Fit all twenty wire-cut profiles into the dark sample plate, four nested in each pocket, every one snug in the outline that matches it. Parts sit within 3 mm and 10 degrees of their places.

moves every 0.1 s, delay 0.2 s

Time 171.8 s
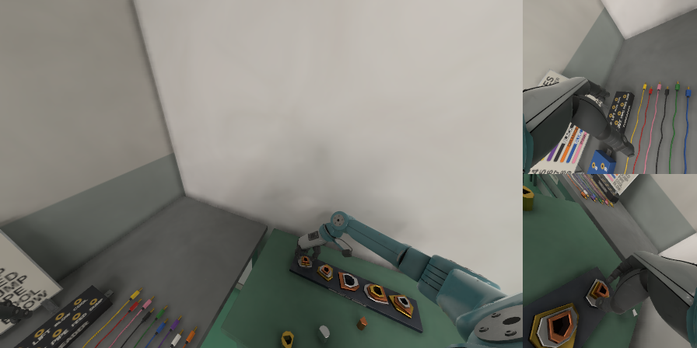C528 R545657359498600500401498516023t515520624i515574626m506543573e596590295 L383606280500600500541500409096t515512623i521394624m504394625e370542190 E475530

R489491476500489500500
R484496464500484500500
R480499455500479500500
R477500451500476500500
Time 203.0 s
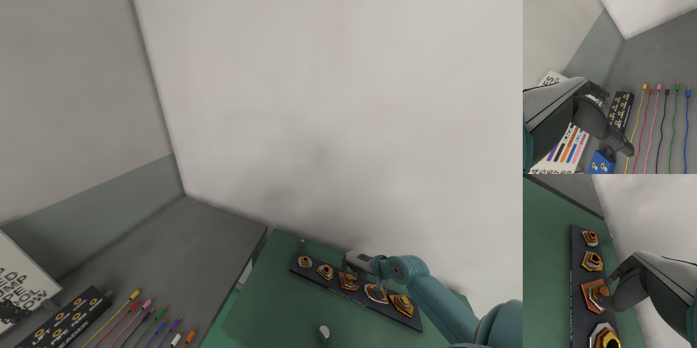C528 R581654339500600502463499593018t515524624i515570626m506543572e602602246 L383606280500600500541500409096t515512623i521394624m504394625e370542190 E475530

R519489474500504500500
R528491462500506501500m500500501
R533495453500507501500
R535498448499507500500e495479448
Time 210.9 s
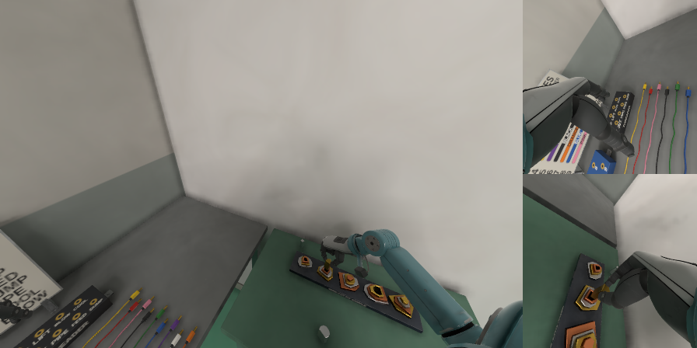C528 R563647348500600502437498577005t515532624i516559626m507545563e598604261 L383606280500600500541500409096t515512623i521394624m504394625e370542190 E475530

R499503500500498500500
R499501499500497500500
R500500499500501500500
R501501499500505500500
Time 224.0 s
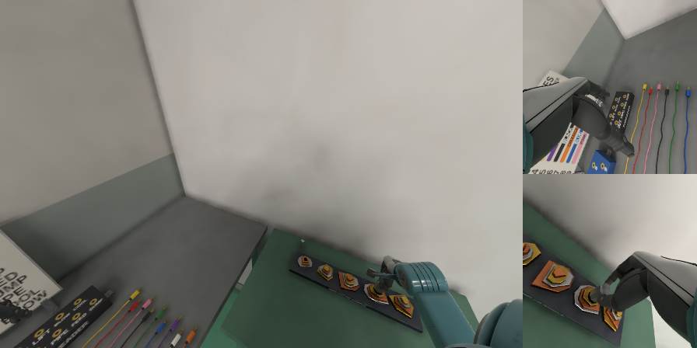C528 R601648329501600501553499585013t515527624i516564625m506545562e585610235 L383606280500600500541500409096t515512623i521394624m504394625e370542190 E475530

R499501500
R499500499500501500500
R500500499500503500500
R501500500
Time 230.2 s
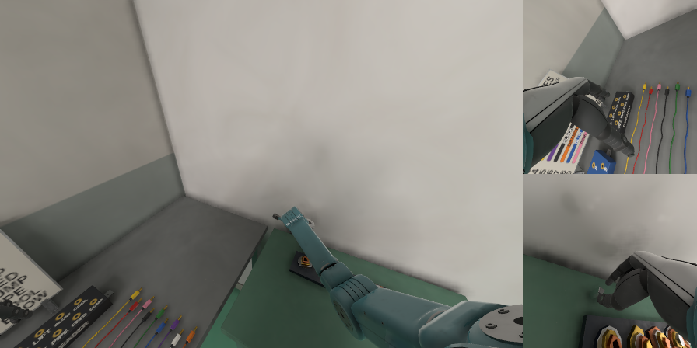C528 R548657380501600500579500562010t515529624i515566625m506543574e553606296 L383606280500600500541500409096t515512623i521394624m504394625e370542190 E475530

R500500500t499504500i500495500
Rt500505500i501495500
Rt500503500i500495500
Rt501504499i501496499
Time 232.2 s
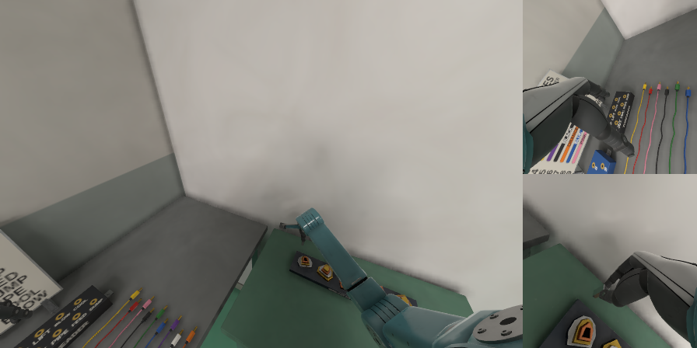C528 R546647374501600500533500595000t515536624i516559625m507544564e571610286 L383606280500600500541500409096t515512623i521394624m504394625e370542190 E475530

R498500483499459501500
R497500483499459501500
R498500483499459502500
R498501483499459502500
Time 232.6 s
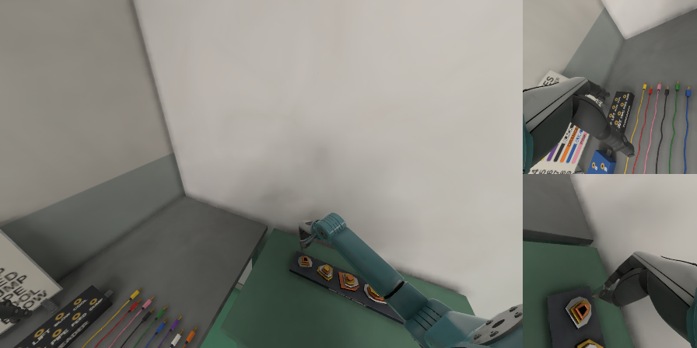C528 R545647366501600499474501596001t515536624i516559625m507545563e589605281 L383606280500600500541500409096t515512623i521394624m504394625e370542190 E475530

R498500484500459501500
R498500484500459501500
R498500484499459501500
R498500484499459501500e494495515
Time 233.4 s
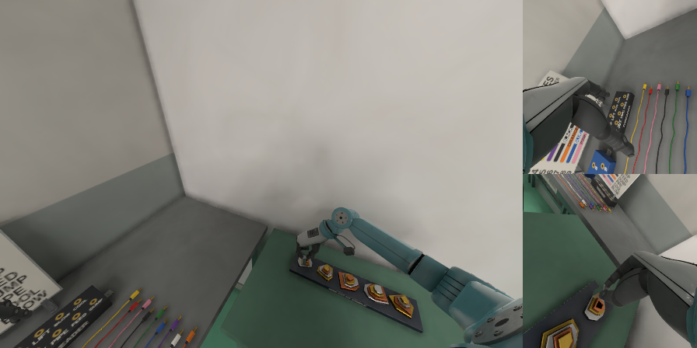C528 R542647351500600499400500503001t515536624i516559625m507545563e598591292 L383606280500600500541500409096t515512623i521394624m504394625e370542190 E475530

R497500484499460500500
R497501484499459500500
R497503483500459500500
R497509484500462501500
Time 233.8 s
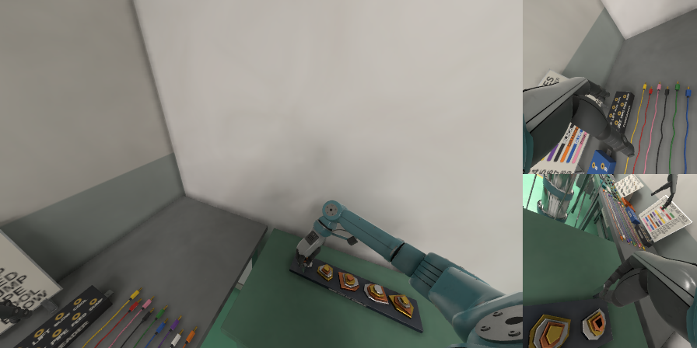C528 R541647344500600499412499453001t515536624i516559625m507545563e593590298 L383606280500600500541500409096t515512623i521394624m504394625e370542190 E475530

R497516486499467500500
R498519490499475500500
R499520494500485500500
R500517497500493500500
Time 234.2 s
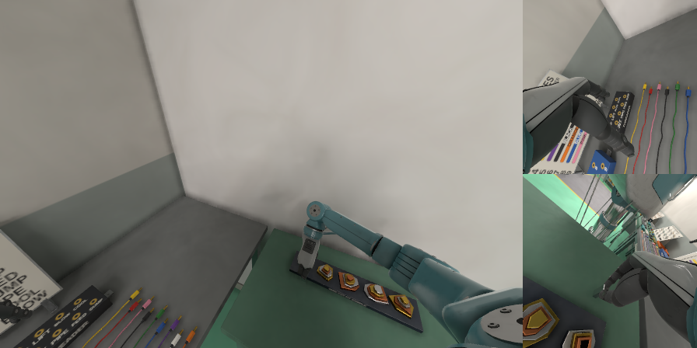C528 R539651338499600498449498414001t515536624i516559625m507545563e585591303 L383606280500600500541500409096t515512623i521394624m504394625e370542190 E475530

R500512499
R500507500
R499504500
R500503500
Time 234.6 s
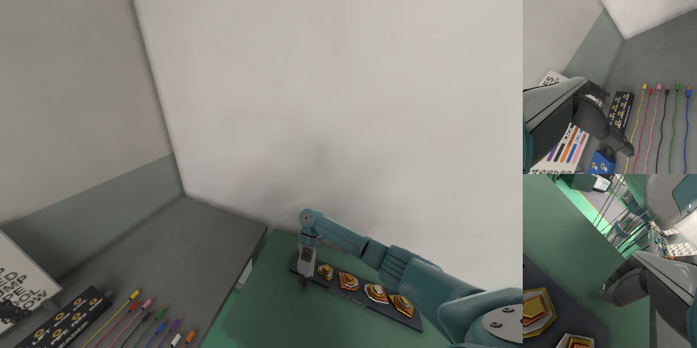C528 R539657336499600498462498407001t515536624i516559625m507545563e581593304 L383606280500600500541500409096t515512623i521394624m504394625e370542190 E475530

R500502500
hold
hold
R500500500t501508498i501493498
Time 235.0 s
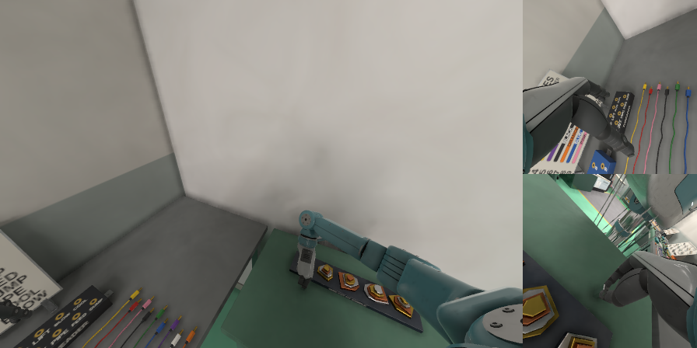C528 R539659336499600498462498408001t515536624i516559625m507545563e580593304 L383606280500600500541500409096t515512623i521394624m504394625e370542190 E475530

Rt499500500i500499500
Rt500499500i500501500
R500500500t500499500i500502500
Rt501498500i500502500
Rt500498500i499503500
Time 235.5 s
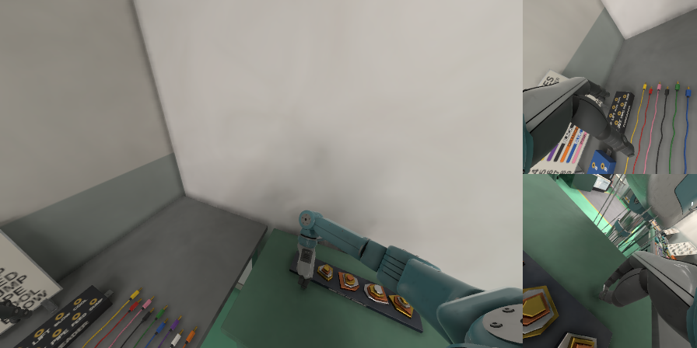C528 R539659336499600498462498408003t515534625i516560625m507545563e580593304 L383606280500600500541500409096t515512623i521394624m504394625e370542190 E475530

Rt500494500i499505500m500498503
Ri500504500m500497505
Rm500499507
Ri500501500
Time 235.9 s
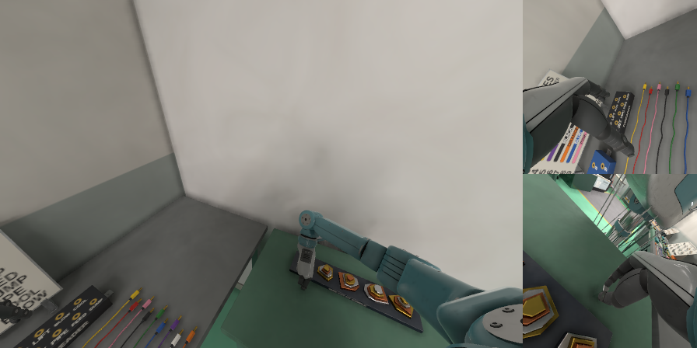C528 R539659336499600498462498408008t515531625i515564625m507544564e580593304 L383606280500600500541500409096t515512623i521394624m504394625e370542190 E475530

R500496500t501496500i500503500m500500503
R500491500m499500502
R500486500500503500500t500497500m499500502
R500483500500509500500m500500502
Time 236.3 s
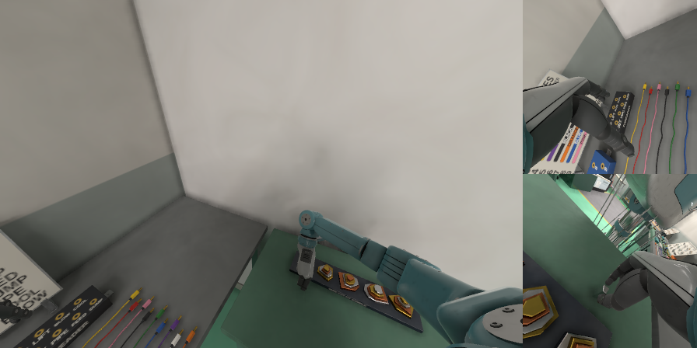C528 R539658336499600498462498408014t515526625i515568625m507543571e581593304 L383606280500600500541500409096t515512623i521394624m504394625e370542190 E475530

R501485500500519500500m500500502
R501490500500528500500m500501502
R502495499500535500500
R502499499500539500500
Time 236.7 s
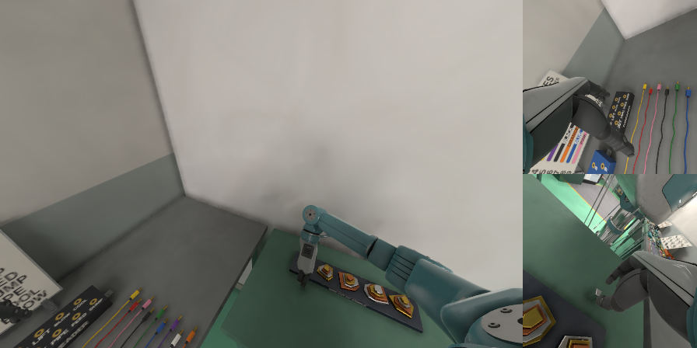C528 R539652336499600498445498417016t515524624i515569625m506542573e588592301 L383606280500600500541500409096t515512623i521394624m504394625e370542190 E475530

R501500500500540501500
R501500500500541501500
R501500499500541501500
R502500499500541500500
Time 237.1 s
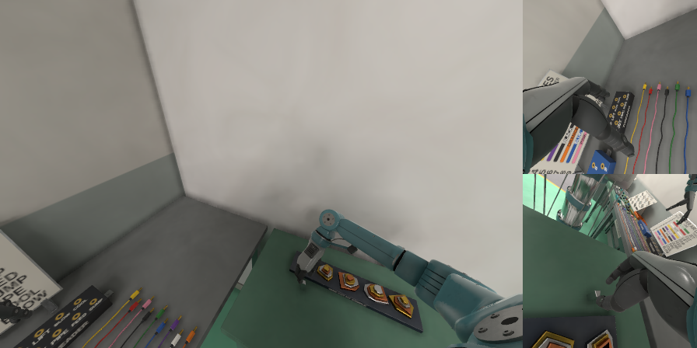C528 R540651336499600499412498452017t515524624i515569625m506543574e596592293 L383606280500600500541500409096t515512623i521394624m504394625e370542190 E475530

R501500499500541500500
R501500500500541500500
R500500499500540501500
R500500499500540501500e500514467
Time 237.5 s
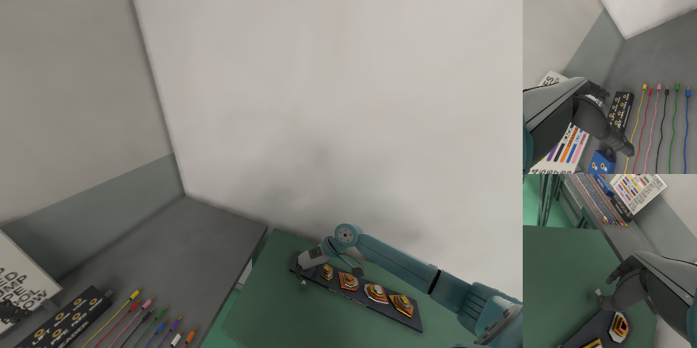C528 R540651336499600500402499518017t515524624i515569625m506543574e608591277 L383606280500600500541500409096t515512623i521394624m504394625e370542190 E475530

R500500499500541500500
R501500500500542500500
R501500500500541500500e465536461
R501500499499541499500
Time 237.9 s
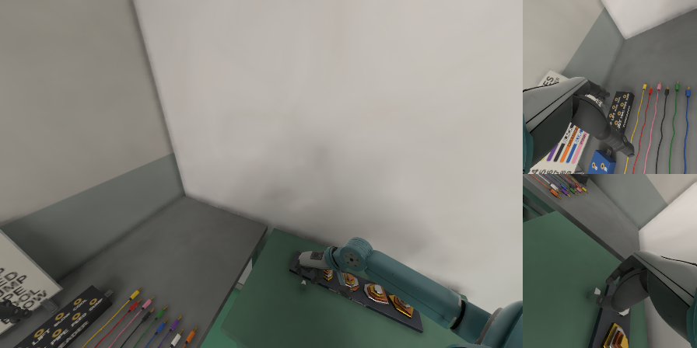C528 R541651336498600500428499569017t515524624i515569625m506543574e604599263 L383606280500600500541500409096t515512623i521394624m504394625e370542190 E475530

R501501499499542499500
R500501500500542499500
R500501499499539499500
R499501499499535499500e463513497
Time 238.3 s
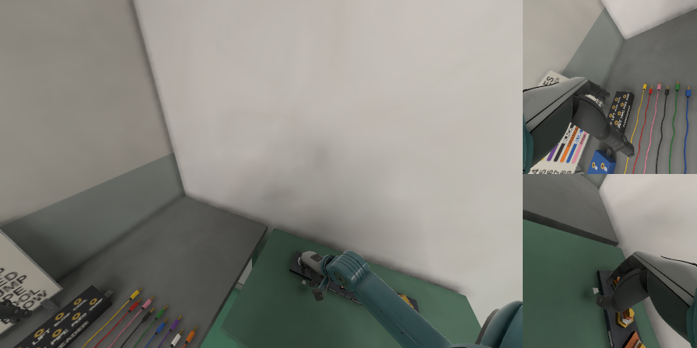C528 R542651336499600501480499598017t515524624i515569625m506543574e584613250 L383606280500600500541500409096t515512623i521394624m504394625e370542190 E475530

R499502499499529499500e483505508
R499503500500521499500e490503509
R499503500500514499500
R499503500499508500500e496501505
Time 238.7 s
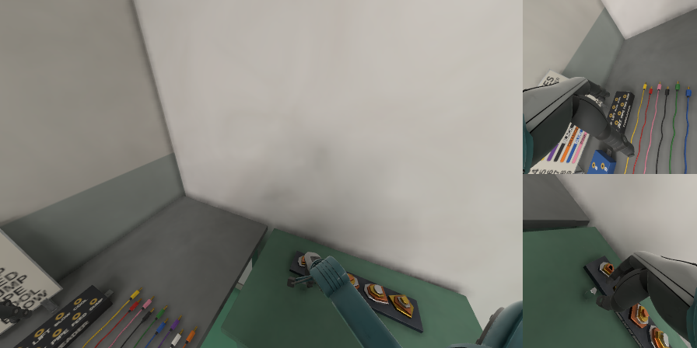C528 R542651335500600500527500596017t515524624i515569625m506543574e574617250 L383606280500600500541500409096t515512623i521394624m504394625e370542190 E475530

hold
hold
hold
hold
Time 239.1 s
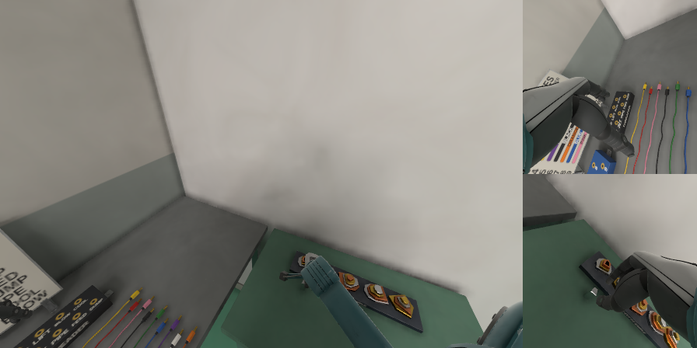C528 R542652335500600500536500593017t515524624i515569625m506543574e573617252 L383606280500600500541500409096t515512623i521394624m504394625e370542190 E475530

R496507501t500503500i500497500
R493514503t500505500i500495500
R494517503t500505500i500495500
R497515501t500505500i500495500
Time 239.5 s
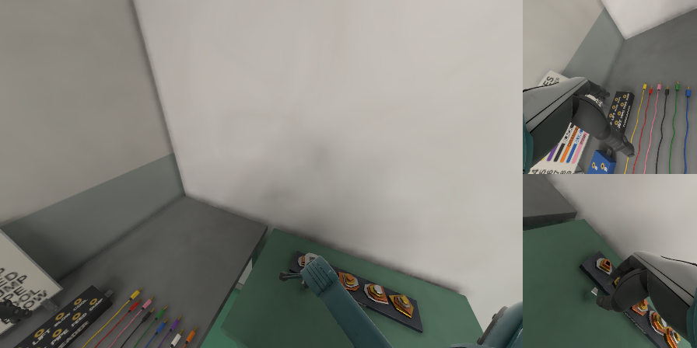C528 R541653336500600500536500593016t515525624i515569625m506543574e572617252 L383606280500600500541500409096t515512623i521394624m504394625e370542190 E475530

R499509500t500504500i500495500
Rt500504500i500494500
R500501500t500505500i501494500
Rt500505500i501494500
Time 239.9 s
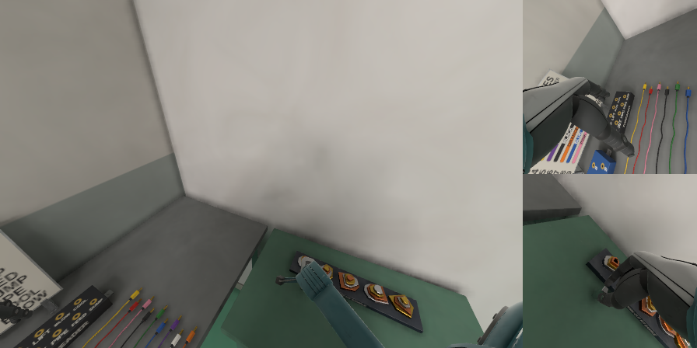C528 R539659336500600500536500593006t515532625i516562626m506543574e570617252 L383606280500600500541500409096t515512623i521394624m504394625e370542190 E475530

Rt500502499i500497499
Rt500508497i501491496m500500498
Rt501514495i502486494m500500497
Rt502516494i503485494m500500497
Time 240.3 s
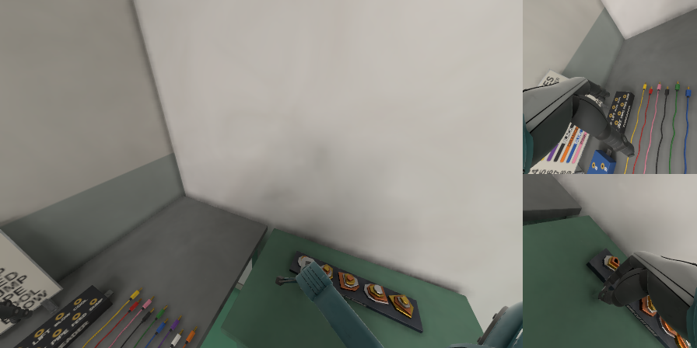C528 R539659336500600500536500593003t515533625i516559626m506543574e570617252 L383606280500600500541500409096t515512623i521394624m504394625e370542190 E475530

Rm500500497
Rt502515495m500500497
Rm500500497
R500497500m500500497
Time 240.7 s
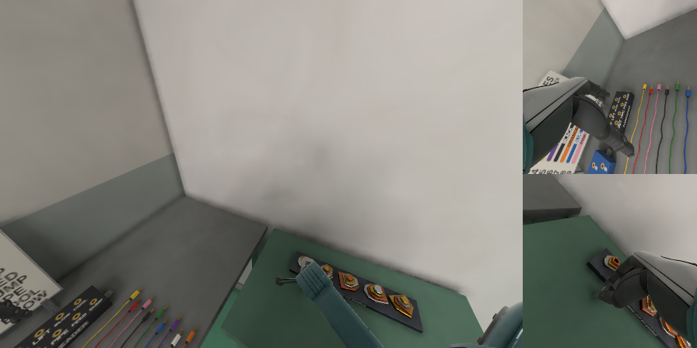C528 R539659336500600500536500593001t515535624i517557625m506544571e570617251 L383606280500600500541500409096t515512623i521394624m504394625e370542190 E475530

R500492500
R501484503m500500497
R502475508500498499500e504499513
R504472516500496499500m500500497e507498521
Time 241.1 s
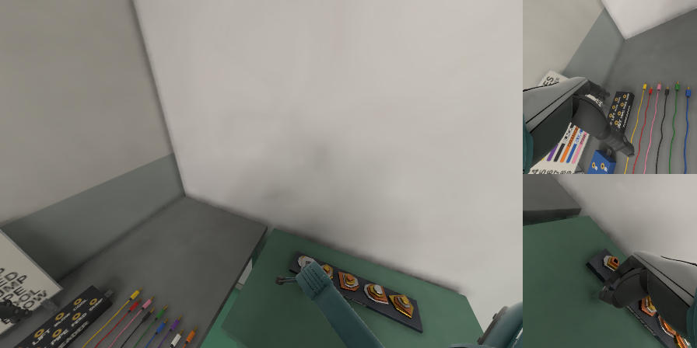C528 R539657336500600500536500593001t515535624i517557625m506544567e570617252 L383606280500600500541500409096t515512623i521394624m504394625e370542190 E475530

R507476525499494500500
R509484533499492501500
R511492538499491501500m500501499
R510498535500492500500
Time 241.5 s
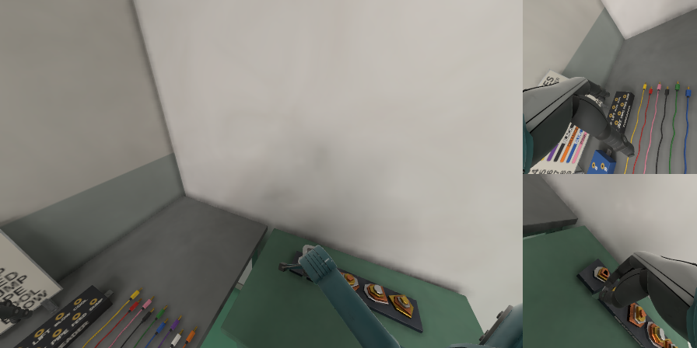C528 R542647344500600499530501595001t515535624i517557625m506544564e574616263 L383606280500600500541500409096t515512623i521394624m504394625e370542190 E475530

R507499526500494500500
R504500516500496500500
R503500509
R501500504
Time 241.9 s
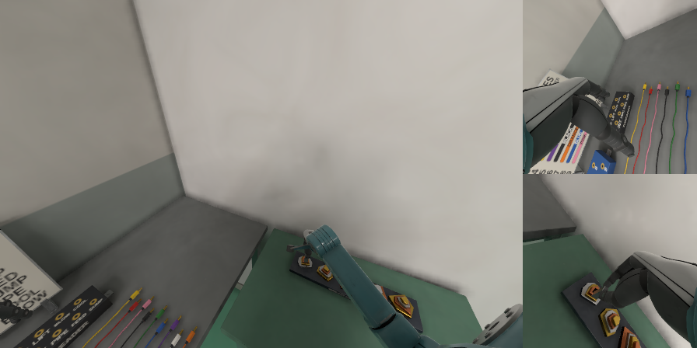C528 R545646356500600498520502598002t515535624i517557625m506545563e576614271 L383606280500600500541500409096t515512623i521394624m504394625e370542189 E475530

hold
hold
R500500500
Rt503515495
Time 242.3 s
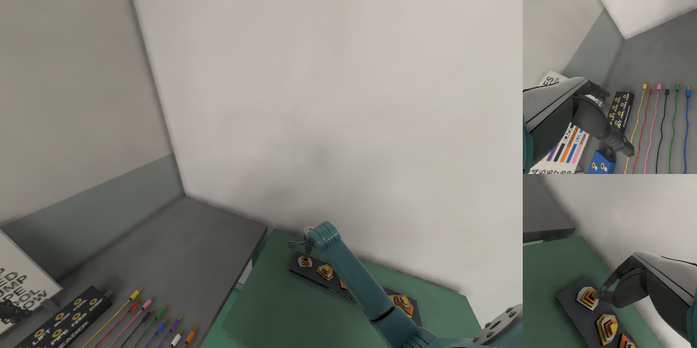C528 R546646359500600498519502598002t515535624i517557625m506545563e576613273 L383606280500600500541500409096t515512623i521394624m504394625e370542190 E475530

hold
hold
hold
R500503500501502500500
R500507499502504499500
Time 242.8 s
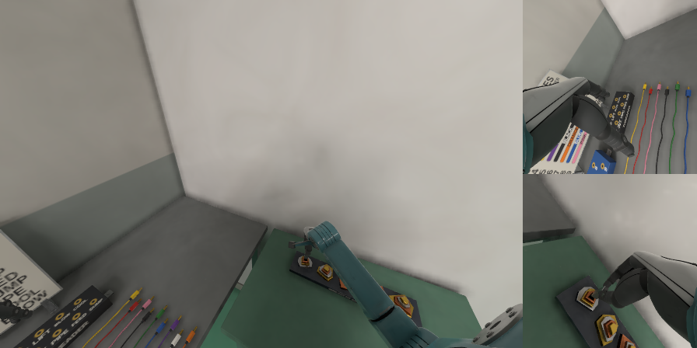C528 R546646359500600499519501598002t516534624i517557625m506545563e576613273 L383606280500600500541500409096t515512623i521394624m504394625e370542190 E475530

R500508499
R500505501
R500503501500498500500
R500502500500497500500
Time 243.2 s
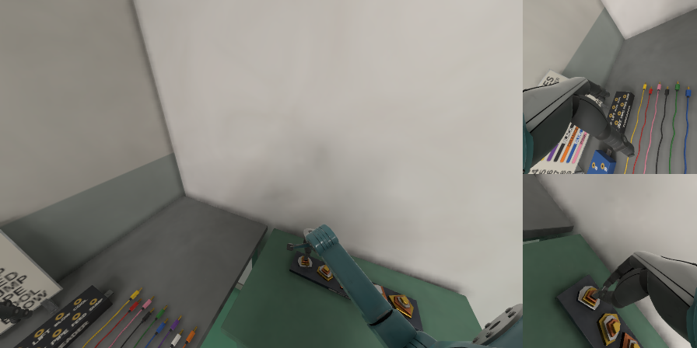C528 R546648359501600500522500598002t516534624i517557625m506545563e575614271 L383606280500600500541500409096t515512623i521394624m504394625e370542190 E475530

R500501499500501500500
R500501499500506500500
R500501499500504500500
R501501500500498500500
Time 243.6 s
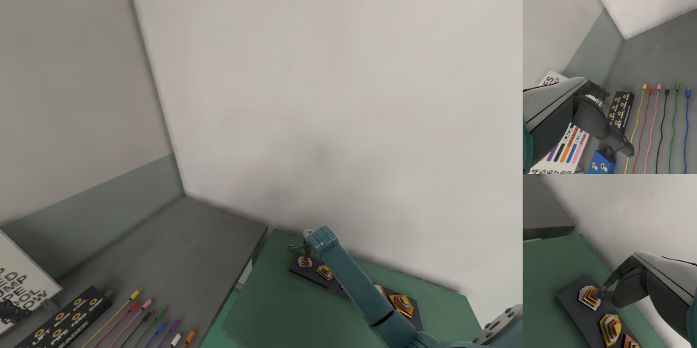C528 R546649359501600500522500598002t516534624i517557625m506545563e574614271 L383606280500600500541500409096t515512623i521394624m504394625e370542190 E475530

R501501501500495500500
R501501501500496500500
R500501500500499500500
R499501500500502500500
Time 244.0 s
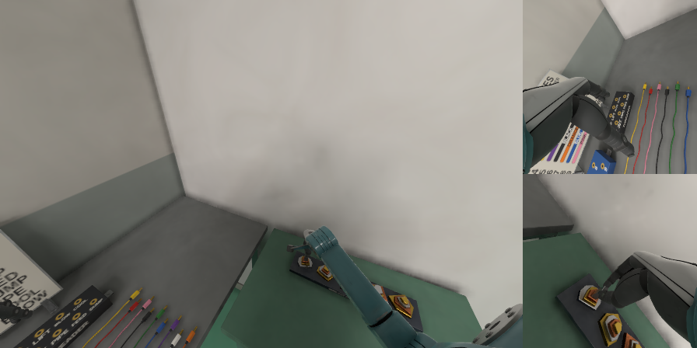C528 R546650359501600500520500598002t516534624i517557625m506545563e575614271 L383606280500600500541500409096t515512623i521394624m504394625e370542190 E475530

R499501500500503500500
hold
hold
R500504500
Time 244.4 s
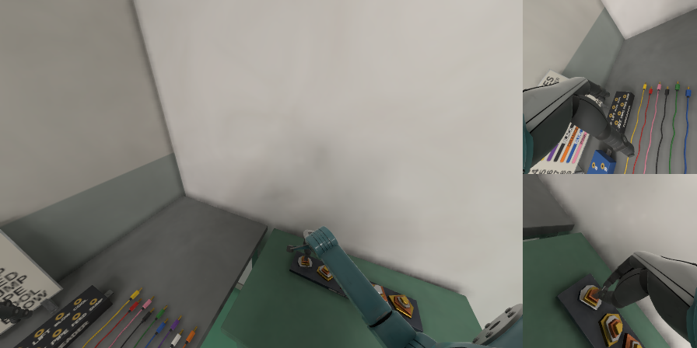C528 R546650359501600500522500597002t516534624i517557625m506545563e574614271 L383606280500600500541500409096t515512623i521394624m504394625e370542190 E475530

R500509500t504515495
R500513500
R500513500
R500510500
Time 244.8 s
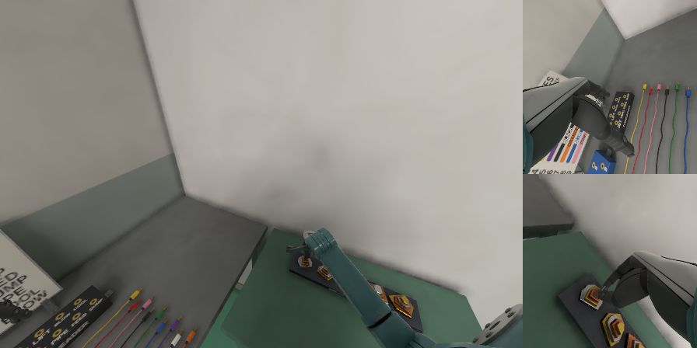C528 R546653359501600500522500597002t517534624i517557625m506545563e574614270 L383606280500600500541500409096t515512623i521394624m504394625e370542190 E475530

R500506500
R500503500
hold
hold
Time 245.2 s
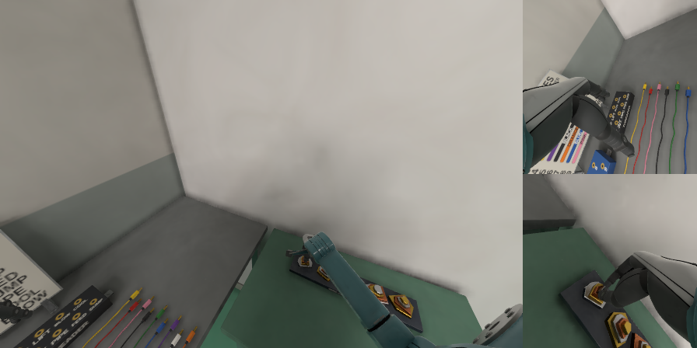C528 R546656359501600500522500597002t517534624i517557625m506545563e574615270 L383606280500600500541500409096t515512623i521394624m504394625e370542190 E475530

hold
R500499500t501508498i500493498
Rt500499500i500499500
Ri500501500
R500499500t500499500i500501500
Rt500499500i500502500
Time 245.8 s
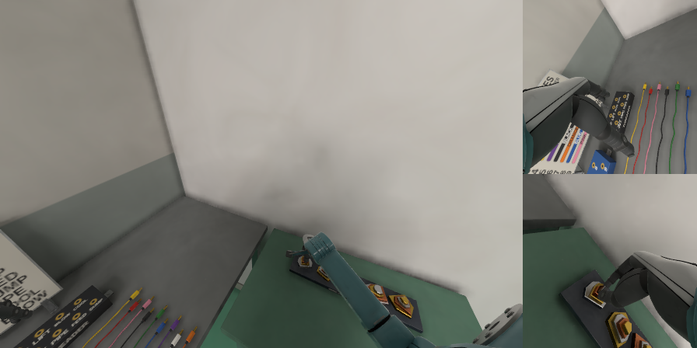C528 R546656359501600500522500597004t517532624i517558626m506545563e574615270 L383606280500600500541500409096t515512623i521394624m504394625e370542190 E475530

Rt500498500i500503500
Rt500495500i500507500m500498503
Rt499496500i499506500m500498505
Rt499497500m500499507
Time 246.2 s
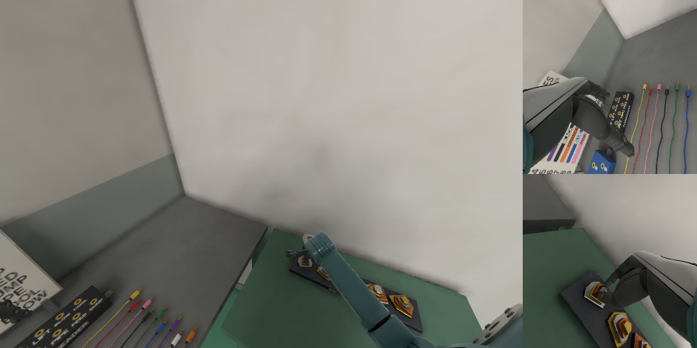C528 R546656359501600500522500597008t516530624i517562626m506544564e574615270 L383606280500600500541500409096t515512623i521394624m504394625e370542190 E475530

hold
R500497500t499495500i499504500m500500503
R501492499t499490500i499510500m500500502
R505484494500499500500t500485500i500514500m500500502
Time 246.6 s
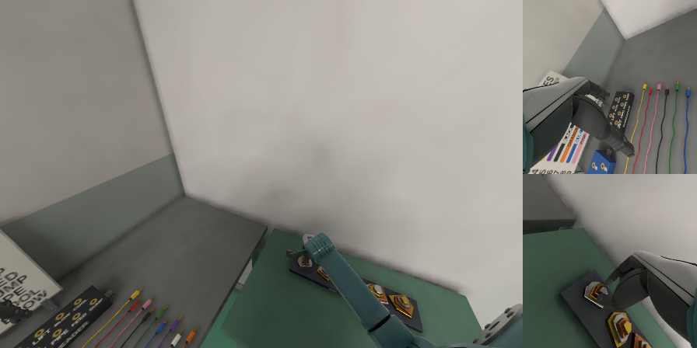C528 R546656359501600500522500597012t516527624i516567626m506543570e574615270 L383606280500600500541500409096t515512623i521394624m504394625e370542190 E475530

R512477486500498500500t500483500i500517500m500500502
R521476474500497500500t500482500i500517500m500501503
R531481461499496500500t500486500i500513500e538490466
R537489453499495500500
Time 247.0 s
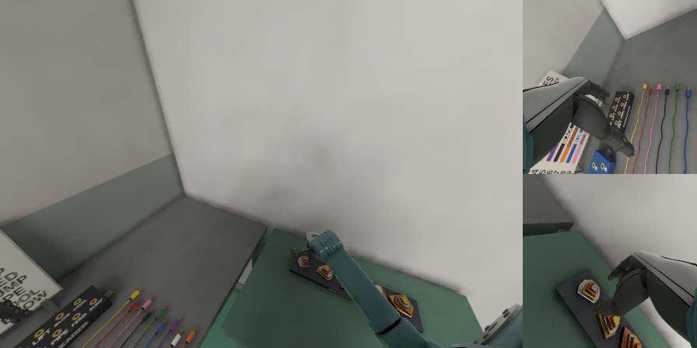C528 R550648354501600501521499598038t515511624i515584626m506543573e577614268 L383606280500600500541500409096t515512623i521394624m504394625e370542190 E475530

R540495450499494500500
R541499449499494500500
R541500448500494500500
R541500448500495500500
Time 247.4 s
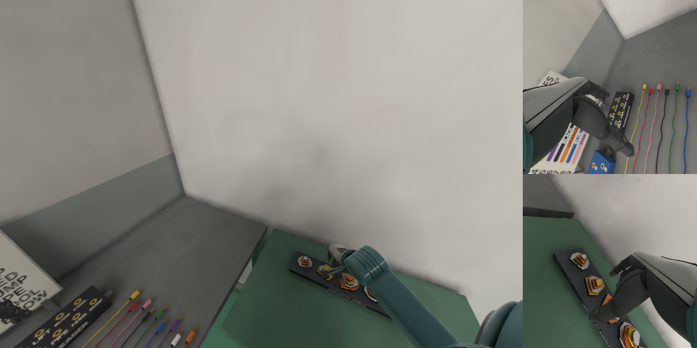C528 R567644332501600500512500599055t515499624i515594626m506544574e596605243 L383606280500600500541500409096t515512623i521394624m504394625e370542190 E475530

R541500449500495500500
R541500449499494500500e511451442
R541499449499494500500e495457443
R541497449500495500500e483462446
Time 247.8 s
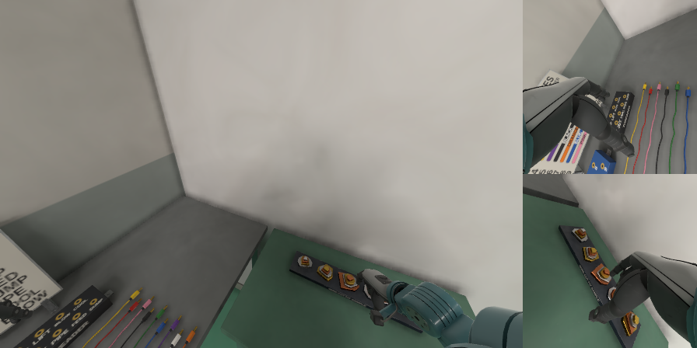C528 R582644313500600501505499600055t515499624i515594626m506544574e604591223 L383606280500600500541500409096t515512623i521394624m504394625e370542190 E475530

R542495449500495500500e468475450
R542492449499495500500e457489458
R540489449499494500500e455498468
R539488450500494500500e463498477
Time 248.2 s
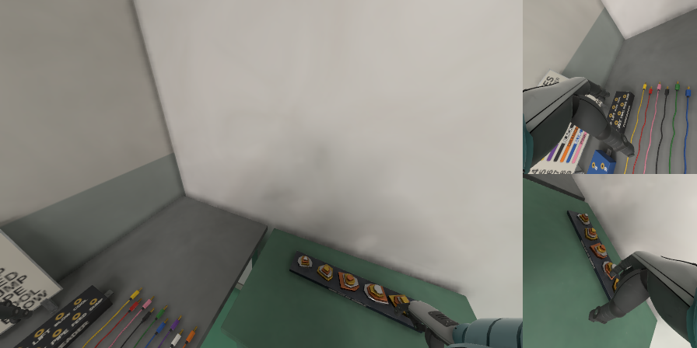C528 R601641288500600500496500600055t515499624i515594626m506544574e592575196 L383606280500600500541500409096t515512623i521394624m504394625e370542190 E475530

R538486451500494500500e474497485
R535486456499495500500e484497491
R530487463499495500500e492498496
R522491472500496500500e497498498
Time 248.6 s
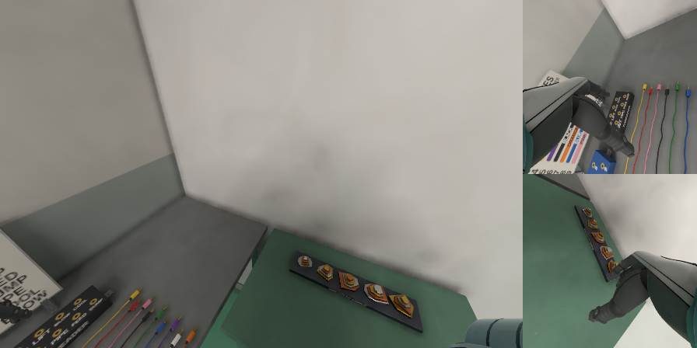C528 R615636270500600500489500599055t515499624i515594626m506544574e581574190 L383606280500600500541500409096t515512623i521394624m504394625e370542190 E475530

R514494482e500499500
R508497490499499500500e501499500
hold
R501500500
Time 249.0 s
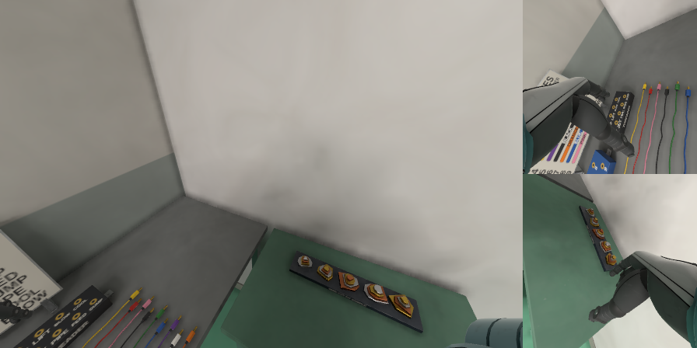C528 R623632259500600501485499599055t515499624i515594626m506544574e579573188 L383606280500600500541500409096t515512623i521394624m504394625e370542190 E475530

hold
hold
hold
hold
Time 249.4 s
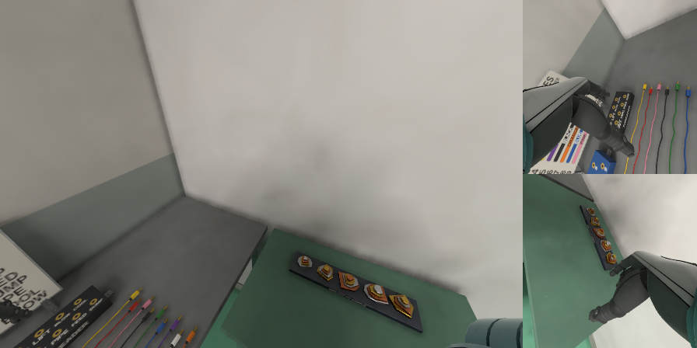C528 R624632259500600500484500599055t515499624i515594626m506544574e579573188 L383606280500600500541500409096t515512623i521394624m504394625e370542190 E475530

hold
hold
hold
hold
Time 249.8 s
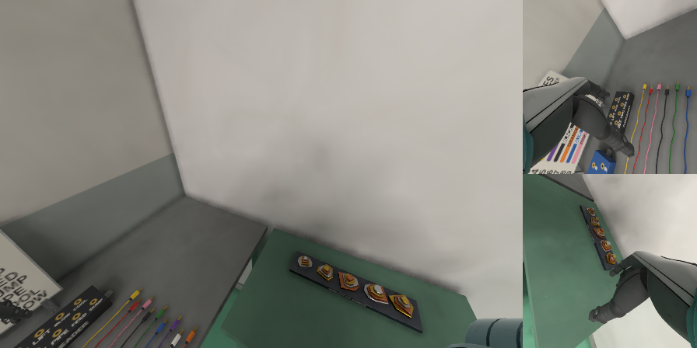C528 R624632259500600500484500599055t515499624i515594626m506544574e579573188 L383606280500600500541500409096t515512623i521394624m504394625e370542190 E475530

hold
hold
hold
hold
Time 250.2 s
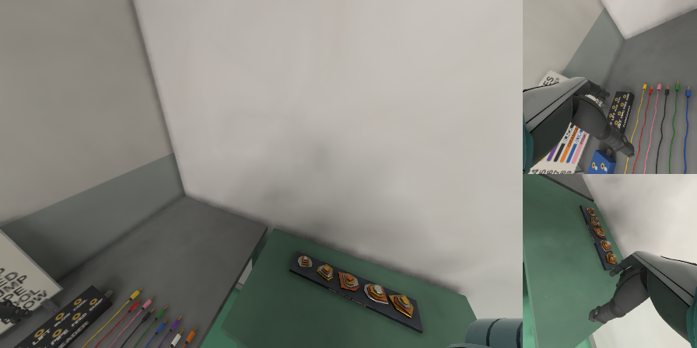C528 R624632259500600500484500599055t515499624i515594626m506544574e579573188 L383606280500600500541500409096t515512623i521394624m504394625e370542190 E475530

done
